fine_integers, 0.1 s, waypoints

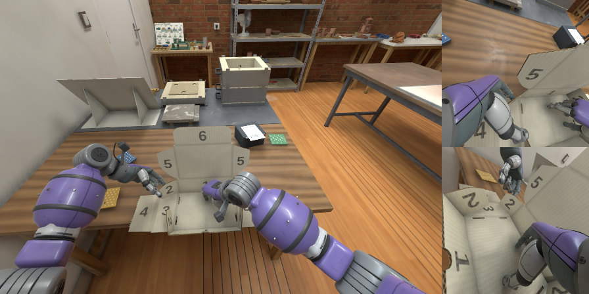R 485 -3 757, 0 0 -100, 78 62 0, 41, tips 15 8 124, 15 85 125, 6 44 73, -9 40 65. L 523 168 816, -44 -70 -57, -80 0 61, 45, tips 15 -6 124, 15 -90 125, 6 -43 74, -10 -40 66. Base. Head -4 42. Camera 172 -6 1312, 74 -6 -67, -8 -100 0
48542,-271,75672,-13627,-28302,-25,4142,1486,786,12406,1485,8470,12478,619,4387,7287,-949,4029,6498,52333,16828,81620,17341,-13215,1037,4541,1486,-611,12402,1458,-8969,12527,580,-4335,7422,-989,-4026,6572,0,0,0,-753,7286

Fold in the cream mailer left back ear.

48346,-525,74801,-13646,-28194,171,4224,1499,726,12423,1514,8467,12602,621,4390,7214,-947,4029,6509,50530,13502,82290,17200,-12938,718,4429,1484,-626,12403,1545,-8582,12524,581,-4335,7431,-988,-4026,6580,6,11,-3,-753,7286
